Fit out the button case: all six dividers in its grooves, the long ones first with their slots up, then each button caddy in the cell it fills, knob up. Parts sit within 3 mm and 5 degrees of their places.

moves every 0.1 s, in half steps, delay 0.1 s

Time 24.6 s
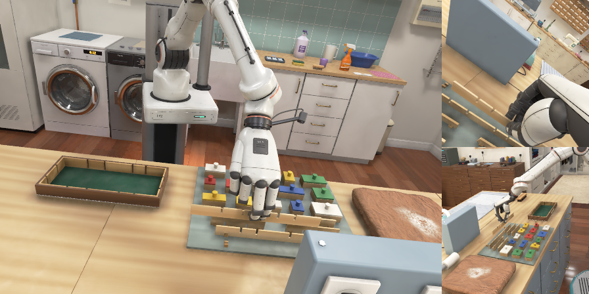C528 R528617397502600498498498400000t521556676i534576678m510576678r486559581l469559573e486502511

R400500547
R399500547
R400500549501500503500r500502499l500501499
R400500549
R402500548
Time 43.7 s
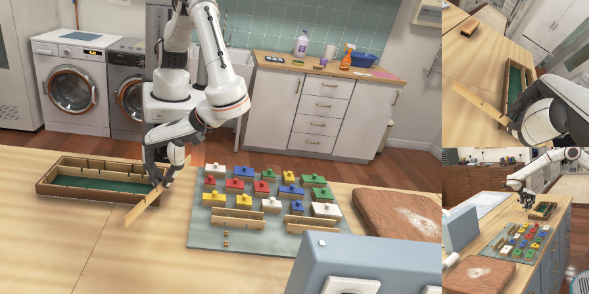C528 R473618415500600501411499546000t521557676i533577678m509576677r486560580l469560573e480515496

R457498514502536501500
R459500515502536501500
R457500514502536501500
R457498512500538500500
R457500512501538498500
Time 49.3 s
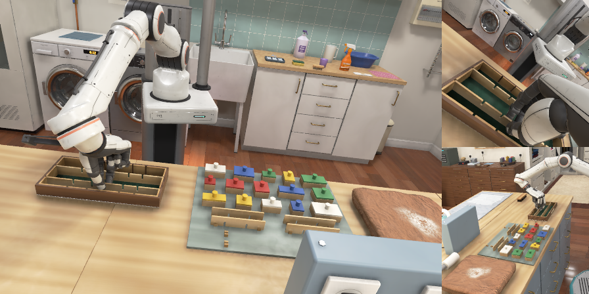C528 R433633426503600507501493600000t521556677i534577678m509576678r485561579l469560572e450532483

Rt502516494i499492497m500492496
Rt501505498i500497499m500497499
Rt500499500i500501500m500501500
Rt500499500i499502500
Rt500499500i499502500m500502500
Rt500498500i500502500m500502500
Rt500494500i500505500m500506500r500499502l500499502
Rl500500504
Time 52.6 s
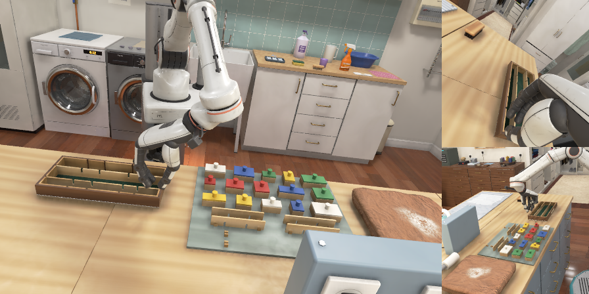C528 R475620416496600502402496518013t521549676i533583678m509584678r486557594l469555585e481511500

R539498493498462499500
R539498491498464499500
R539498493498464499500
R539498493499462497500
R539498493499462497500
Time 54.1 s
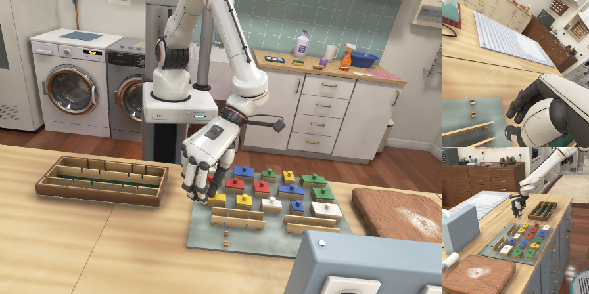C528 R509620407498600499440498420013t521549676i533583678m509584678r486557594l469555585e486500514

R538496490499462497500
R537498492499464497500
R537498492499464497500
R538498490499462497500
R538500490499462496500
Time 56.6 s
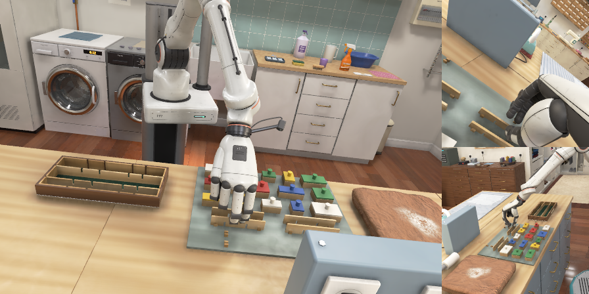C528 R526630402501600500498500400013t521549676i533583678m509584678r486557594l469555585e486503510

R499518502
R497514501
R497506501
hold
hold
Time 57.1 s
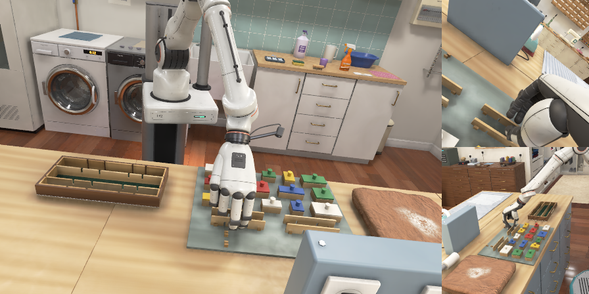C528 R526633402501600499498499400013t521549676i533583678m509584678r486557594l469555585e487505509

Rt500504500i501495500m500494499
hold
Rt500504500i500495500
Rt500504500i500495500m500496500
Rt500504500i500495500m500496500
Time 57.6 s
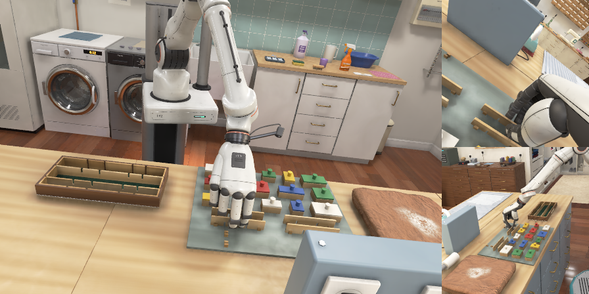C528 R526633402501600499498499400003t521554677i534578678m509578678r486557594l469555585e487504509

Rt500499500m500496500
Rt501505498i499498499m500499499
Rt501514495i498495497m500496497r500500496l501501497
Rt502523492i497492496m499493496l501501496
Rt502522492i497490496m499491496r500500496
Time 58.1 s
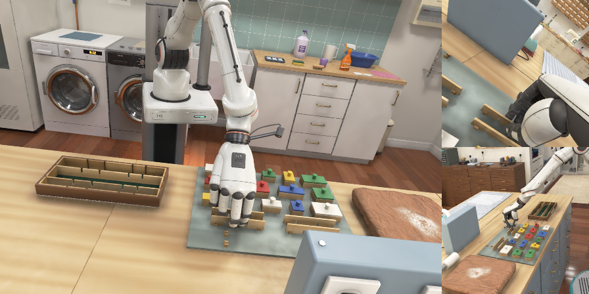C528 R526633402501600499498499400000t521556676i533576678m508576677r486557590l470556581e487505509

R499488502r500500496l501501496
R499468502i498489496m500491495r500501496
R492446504r500501496l501501497
R482428509r500501496l500501497
R465434515500492500500
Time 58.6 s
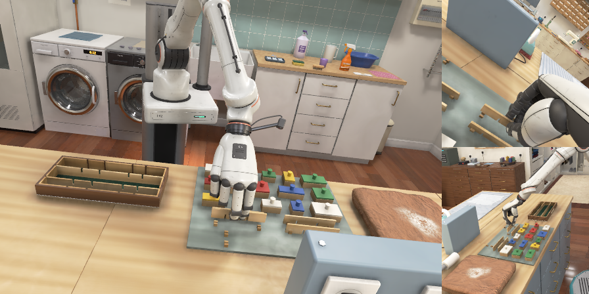C528 R525623403501600499498499400000t521556676i534576678m509576677r486558585l470558577e484500514

R450458522499476502500r500501496l500501497
R443480522499470502500
R453492517500476500500r500501497l500501497
R466498513500482500500
R472500513500484500500r499502498
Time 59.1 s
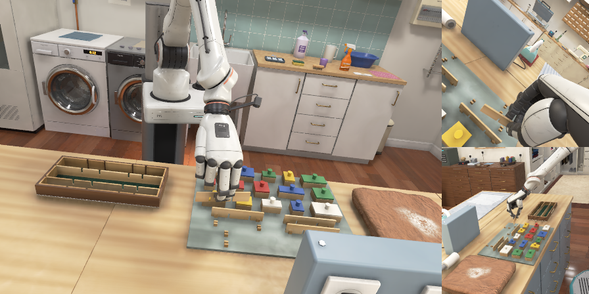C528 R513617408500600498521498402000t521556676i534576678m509576677r486559580l469559573e475493520

R472500513500484500500
R473498511498486499500
R474498512498486499500
R474498512500486500500
R475500510500486500500
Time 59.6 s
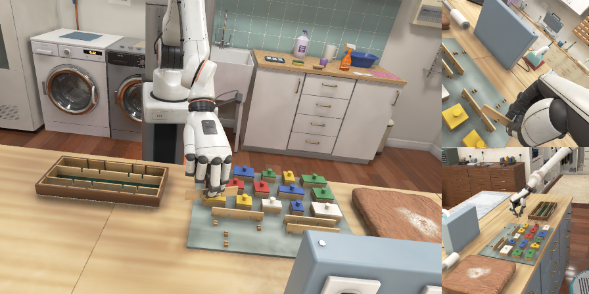C528 R507617410500600497533497406000t521556676i534576678m509576677r485561580l469559572e471492522

R475500510500486500500
R474498512500486500500
R469498515500482500500
R465498515500478500500
R460500516498478499500
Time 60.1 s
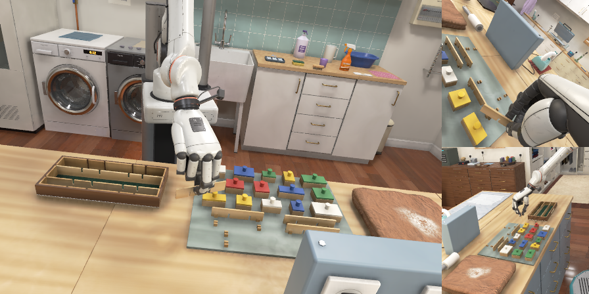C528 R499617413501600496548496412000t521556676i534576678m509576677r485561580l469559572e467491523

R453500519498472499500
R444500525498466499500
R439498527498462499500
R437500528499462497500
R437500527501462498500
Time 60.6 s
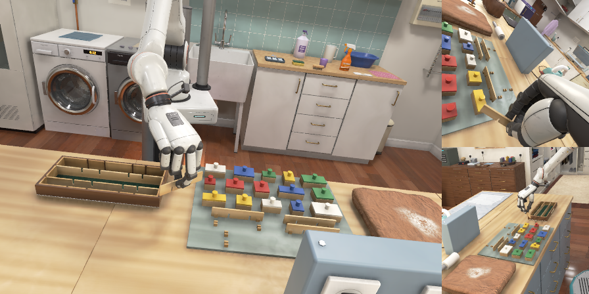C528 R483617419504600493575492434000t521556676i534576678m509576677r485561580l469559572e459491523

R437502527500462500500
R437502527500462500500
R435502528501462498500
R435502528503462499500
R437500527503462499500
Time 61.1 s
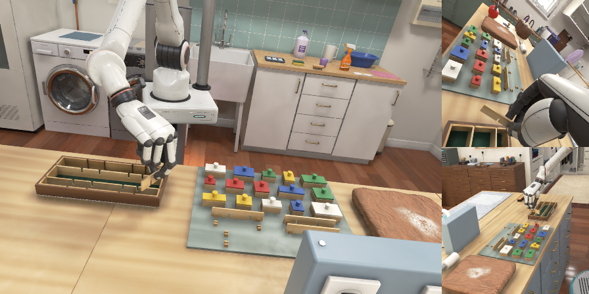C528 R466617425507599492593490465000t521556676i534576678m509576677r485561580l469559572e450494518

R437502528503460499500
R437502528503462499500
R437506527502464501500
R440512525502468501500
R452520521502478501500
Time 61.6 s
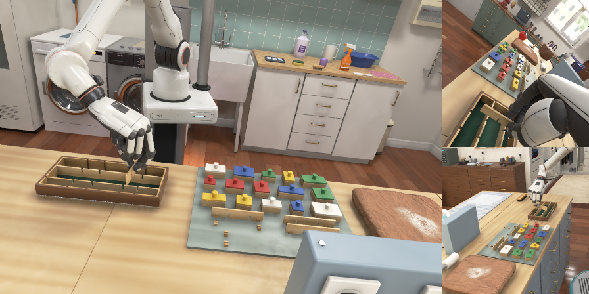C528 R450618432511599493599488496000t521556676i534576678m509576677r485561580l469559572e441500512

R469526515504490501500
R486520510
R496508505
hold
Rt503520493m499490495
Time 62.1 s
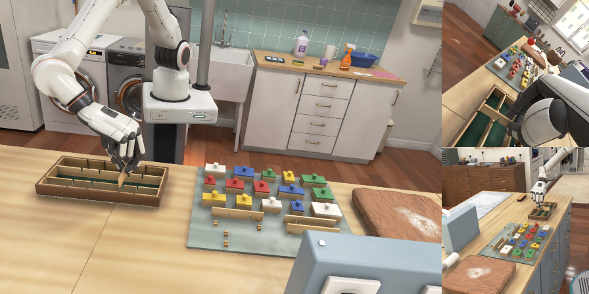C528 R447622433511599495599489499000t521556676i534576678m509576677r485561580l469559572e439502510

hold
hold
R501498503
R503498503
hold
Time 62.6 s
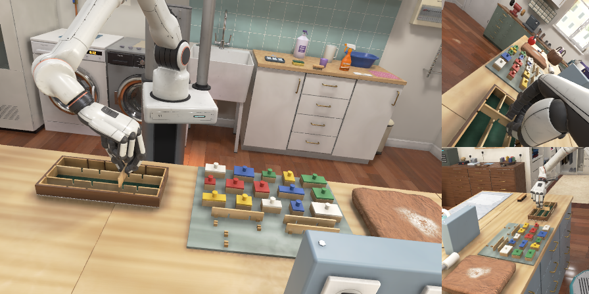C528 R448622433511599495599489499000t521556676i534576678m509576677r485561580l469559572e439502510

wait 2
R499500502
R499506504500502500500
R501510504502502501500
R501508504502502501500
R501504503
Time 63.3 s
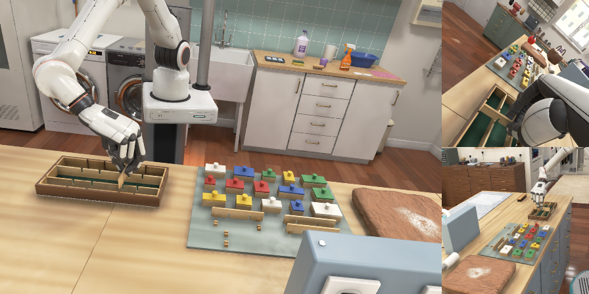C528 R448624433510599496599490497000t521556676i534576678m509576677r485561580l469559572e439503509

R499502504497498501500
R495502502496494501500
R492500504497492501500
R497502503
R503502503500500500500
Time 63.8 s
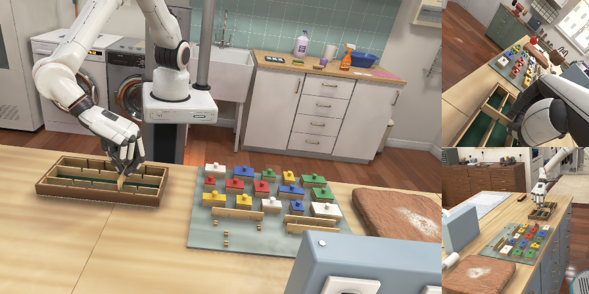C528 R446624434510599494600490502000t522556676i534576678m509576677r485561580l469559572e439503509

R505502504503504499500
R506502502504506499500
R502504501506502500500
R497506501506500500500
R493504502504506499500
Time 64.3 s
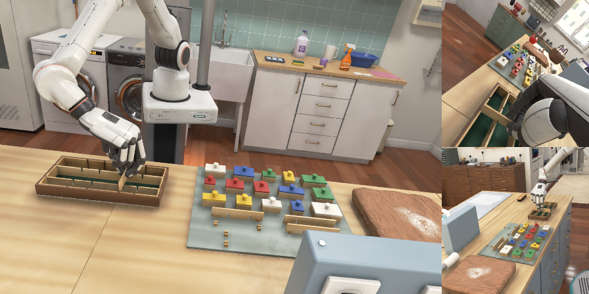C528 R447626434510599498599490499000t521556676i534576678m509576677r485561580l469559572e438505507

R495502502502508501500
R501502503502502505500
R506502500504496508500
hold
hold
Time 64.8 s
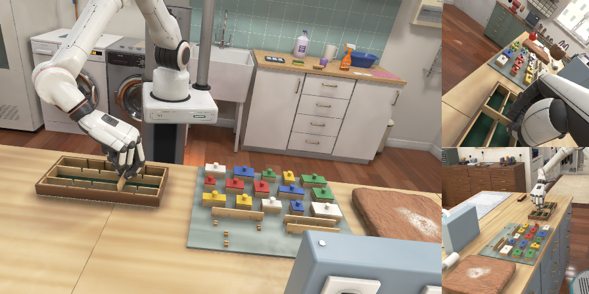C528 R447627433507600501600493497000t521556676i534576678m509576677r485561580l469559572e439505507

hold
hold
R501500503499500502500
R502504501500500506500
R504506501502500507500
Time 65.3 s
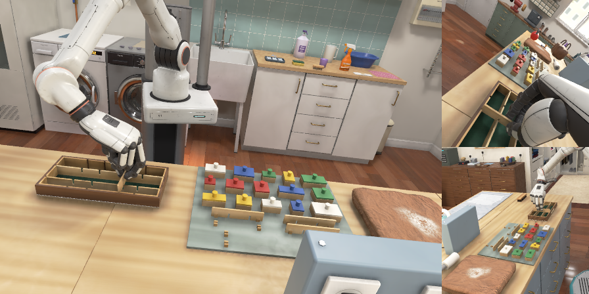C528 R447627433506600501600494497000t521556676i534576678m509576677r485561580l469559572e440505507

R502508501502500505500
R499508502
R499508502
R501508503
R501510503
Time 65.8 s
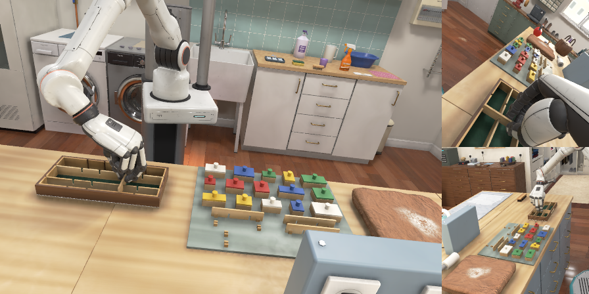C528 R447630433503600502600498497000t521556676i534576678m509576677r485561580l469559572e440505505

R501510504
R499508502
R499506502
R499508502
R501506503
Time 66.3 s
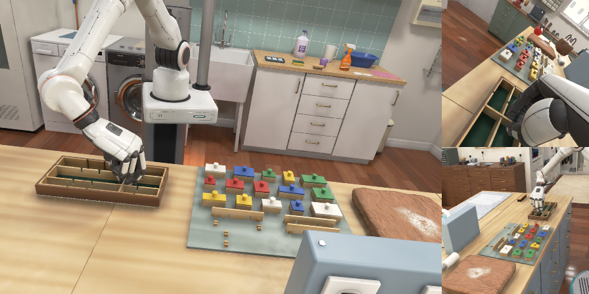C528 R447633433503600502600497497000t521556676i534576678m509576677r485561580l469559572e440507504

hold
hold
Rt502512496i499494498m499494497
Rt500502500i500499500m500499500
Rt500499500i500501500m500501500
R499502504t500499500i500502500m500502500
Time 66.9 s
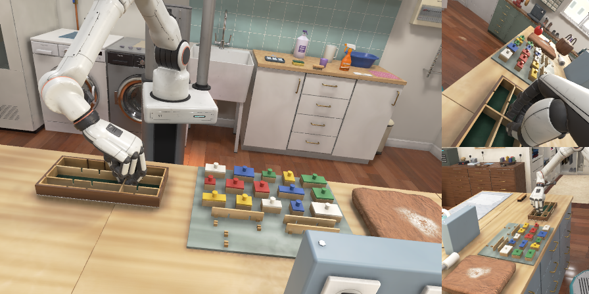C528 R447633433503600502600497497001t521554677i534576678m509577677r485561580l469559572e440507504

Rt500499500i500502500m500502500
Rt500498500i500503500m500502500
Rt500495500i499506500m500505500r500499502l501498503
Rt500496500r500499505l501497504
Ri500503500r500498505l501497508
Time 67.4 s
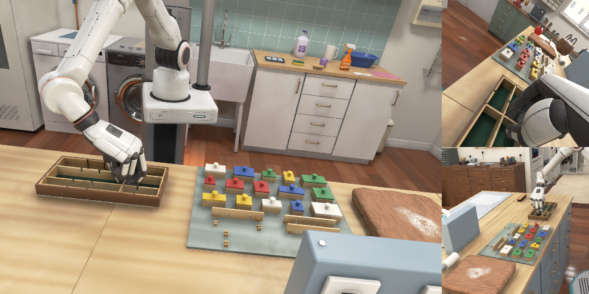C528 R447634433503600502600498497009t521551676i534582678m509581677r486560581l469558574e440507504

Rr500498509l501499505
R501488503
R501466503r500499507l501500502
R509448499500504500500r500500503l500500502
R532440492500512500500r500500503l500500502
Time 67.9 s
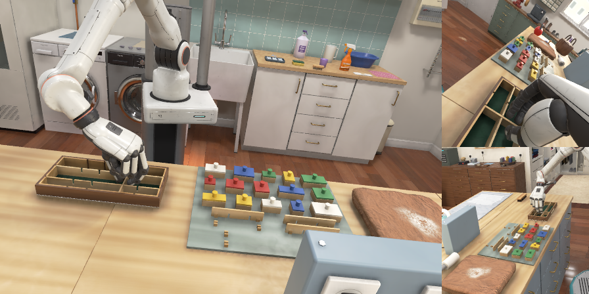C528 R448627433503600502600498496012t521550676i534583678m509583677r486557592l470556581e441504507

R562448488500520500500l500500503
R587470482500528500500
R602488477500534500500
R607496474498536499500l501500501
R606498476496538501500
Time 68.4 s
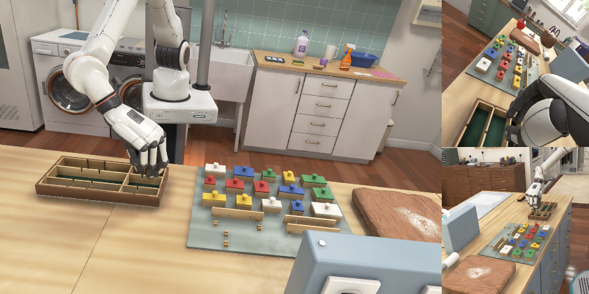C528 R468620428503600503596498472013t521549676i534583678m509583677r486557594l469556584e451497513

R606498476496538501500
R606498476496536499500
R606498476496536499500
R606498476496536501500
R604496475496536501500
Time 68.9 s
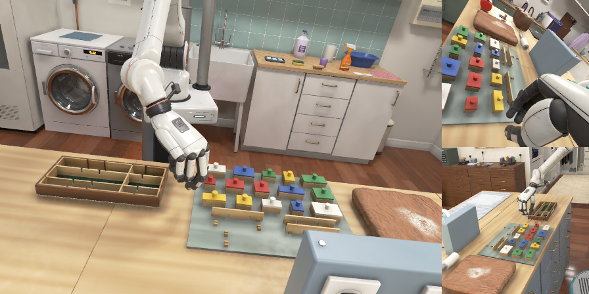C528 R500620421502600502579500439013t521549676i534583678m509583677r486557594l470556585e464494517

R602496475496536499500
R593496478496532499500
R585498481496528501500
R571496485496524501500
R556496486496518501500
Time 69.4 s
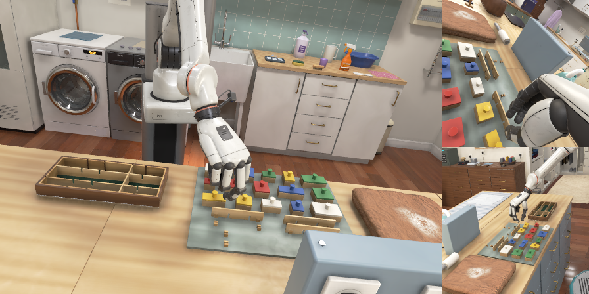C528 R523621415502600501559500420013t521549676i534583678m509583677r486557594l470556585e475495518

R546496489498516499500
R546496489498514499500
R546496489498514499500
R546498491498514499500
R544498490498514499500
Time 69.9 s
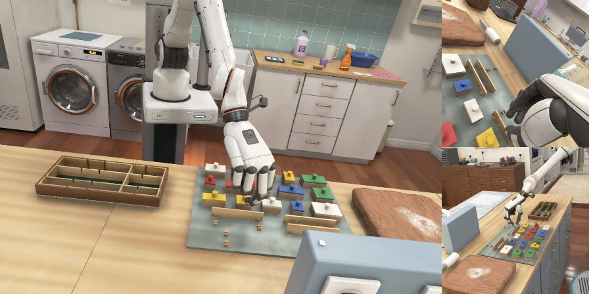C528 R536620412502600501547500411013t521549676i534583678m509583677r486557594l470556585e482497516

R544496490498516499500
R541498491498516499500
R546498489498516499500
R560498485500520500500
R572498483499526502500
